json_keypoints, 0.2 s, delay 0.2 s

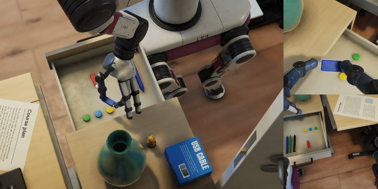R 508 -53 377, 16 75 -64, 98 -17 4, 126, tips 0 -75 145, 23 74 147, 0 74 147, -23 74 147. L 394 348 174, 44 43 -79, 54 -83 -14, 34, tips 0 24 145, 23 -89 140, 0 -28 147, -23 -89 140. Camera 513 879 1443, -15 -37 -92, -94 35 2
{"right": {"points": [489.2, -143.5, 454.3, 436.1, -40.6, 374.8, 579.9, -66.1, 380.0], "thumb": [0.0, -75.3, 145.1], "index": [23.0, 73.6, 146.7], "middle": [0.0, 73.6, 146.7], "ring": [-23.0, 73.6, 146.7]}, "left": {"points": [340.4, 296.3, 268.6, 408.3, 325.2, 170.2, 379.1, 370.0, 178.0], "thumb": [0.0, 24.1, 144.8], "index": [23.0, -88.7, 139.7], "middle": [0.0, -27.6, 146.7], "ring": [-23.0, -88.7, 139.7]}}

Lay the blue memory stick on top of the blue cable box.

{"right": {"points": [489.1, -143.3, 454.1, 436.0, -40.5, 374.5, 579.8, -66.0, 379.7]}, "left": {"points": [324.5, 351.5, 289.6, 369.2, 408.7, 192.1, 339.5, 432.7, 200.4], "thumb": [0.0, 19.1, 143.2], "index": [23.0, -87.6, 140.5], "middle": [0.0, -19.7, 144.6], "ring": [-23.0, -87.6, 140.5]}}
